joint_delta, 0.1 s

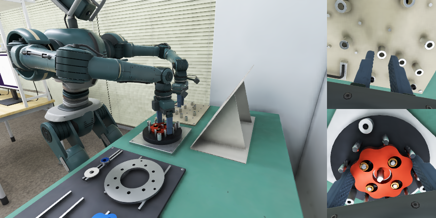R joints 87 11 -102 81 -91 78 21, 471 1 44, 0 -1 -100, 77 -64 1, 92. L joints 84 58 -97 107 -97 79 50, 433 272 48, 0 0 -100, 0 -100 0, 25. Torso joints 371. Base. Camera 780 -574 363, -44 82 -35, 89 46 -3

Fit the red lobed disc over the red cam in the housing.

R494499497497496495499490 B500500500
